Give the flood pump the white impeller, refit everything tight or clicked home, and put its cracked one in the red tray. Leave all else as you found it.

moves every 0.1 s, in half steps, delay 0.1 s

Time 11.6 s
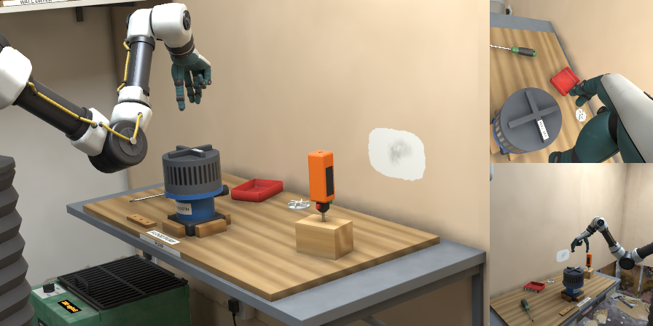C514 R462577723499600501524500597078t515504625i524603625m507591626r490540566l478539560e427585653

R487526547499488497500t500504500m500495500
R489522539498490499500t500504500m500495500
R491514524500494500500t500507500i500498501l501500499
R493504510t501523498i499489502m499489498r500500497l501500497
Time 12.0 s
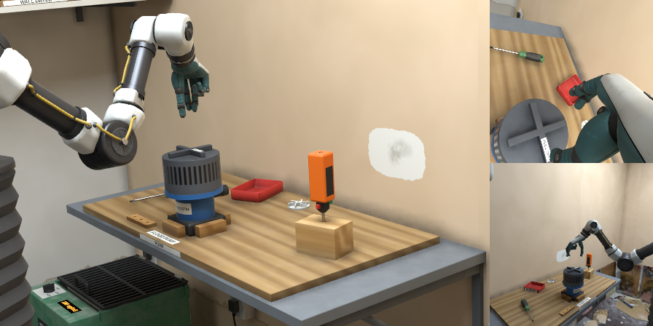C514 R460582731500600500517500599070t516509625i524602626m507586626r490540566l478539560e422585660

R497498501t499500500i500493500m500499500r501500500l501500500
Ri500493499m500501500r500500501l500500501
Ri500495498
Rt500495500i500492499
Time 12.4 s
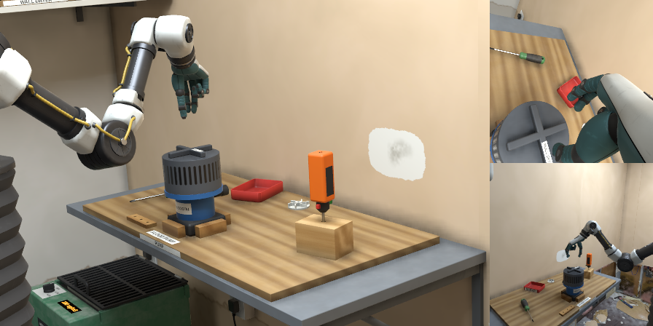C514 R460582732500600500517500599061t515512625i524592626m506583625r490540566l479539560e422586660

Rt501513499i500498501m500494499r500500499l500500499
R494494499t501500500i500497500m500501500r500499500l501500500
Ri500498500m500501500r500499500
R494492499t500493500i500497499r500500501
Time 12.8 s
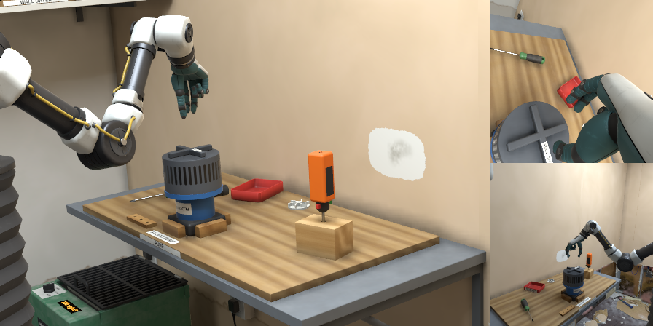C514 R460582732500600500517500599054t515515624i523586626m506582625r490540566l479539559e422586660

R495494498m500501500
hold
hold
hold
R499528502i500499500
